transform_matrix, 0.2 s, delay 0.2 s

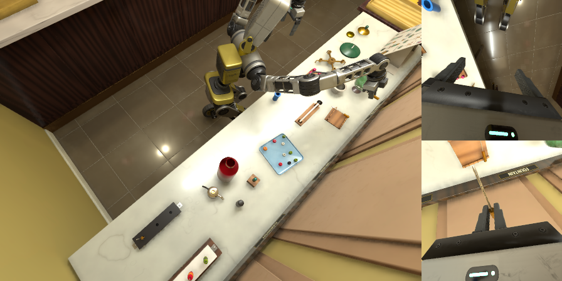R 519 -508 1098, 42 -34 -84, 82 53 20, 11. L 280 27 1123, 0 0 -100, 0 100 0, 110. Base. Camera -463 -836 1905, 14 35 -92, 96 -28 4
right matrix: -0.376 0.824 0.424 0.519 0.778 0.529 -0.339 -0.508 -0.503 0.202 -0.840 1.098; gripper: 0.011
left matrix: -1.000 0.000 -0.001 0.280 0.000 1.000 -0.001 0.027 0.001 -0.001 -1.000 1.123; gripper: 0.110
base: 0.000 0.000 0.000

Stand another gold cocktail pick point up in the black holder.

right matrix: -0.375 0.824 0.425 0.518 0.778 0.529 -0.338 -0.508 -0.503 0.204 -0.840 1.099; gripper: 0.000
left matrix: -1.000 0.000 0.001 0.278 0.000 1.000 -0.001 0.027 -0.001 -0.001 -1.000 1.124
base: -0.056 0.001 -0.022
